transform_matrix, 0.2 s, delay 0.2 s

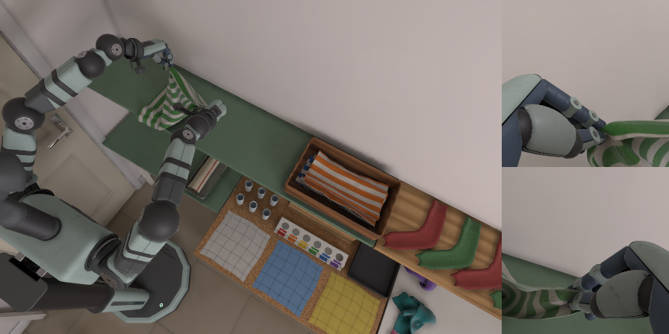R 632 -157 603, 29 42 -86, 94 -28 18, 0, tips 10 37 105, 18 41 105, 2 41 106, -10 38 102. L 660 20 698, 25 -25 -93, -95 12 -29, 0, tips 11 -34 104, 18 -40 105, 5 -43 107, -11 -38 102. Base. Camera 160 -536 1431, 39 17 -91, 51 -86 6
right matrix: 0.167 0.943 0.288 0.632 0.862 -0.282 0.421 -0.157 0.478 0.178 -0.860 0.603; gripper: 0.000; thumb: 0.010 0.037 0.105; index: 0.018 0.041 0.105; middle: 0.002 0.041 0.106; ring: -0.010 0.038 0.102
left matrix: -0.183 -0.950 0.255 0.660 -0.961 0.118 -0.249 0.020 0.206 -0.291 -0.934 0.698; gripper: 0.000; thumb: 0.011 -0.034 0.104; index: 0.018 -0.040 0.105; middle: 0.005 -0.043 0.107; ring: -0.011 -0.038 0.102
base: 0.000 0.000 0.000

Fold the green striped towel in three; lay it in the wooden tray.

right matrix: 0.017 0.975 0.222 0.619 0.942 -0.090 0.323 -0.166 0.335 0.204 -0.920 0.637; thumb: 0.017 0.069 0.087; index: 0.015 0.021 0.095; middle: 0.005 0.028 0.099
left matrix: -0.212 -0.948 0.236 0.639 -0.968 0.170 -0.186 0.027 0.136 -0.268 -0.954 0.703; thumb: 0.017 -0.065 0.088; index: 0.015 -0.022 0.095; middle: 0.004 -0.031 0.100
